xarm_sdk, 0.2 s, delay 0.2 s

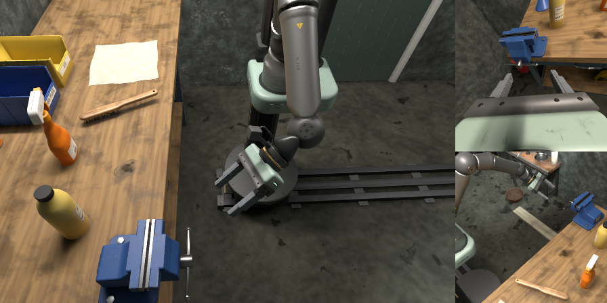R 611 -239 1049, 35 -75 -56, -94 -28 -21, 80. Camera 936 -266 1642, -60 5 -79, 6 100 1
arm.set_servo_cartesian([611.0, -239.3, 1049.1, -159.4, -53.3, -90.2])
arm.set_gripper_position(618)

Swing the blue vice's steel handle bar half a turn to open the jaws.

arm.set_servo_cartesian([610.9, -237.1, 1050.3, -159.6, -53.3, -90.3])
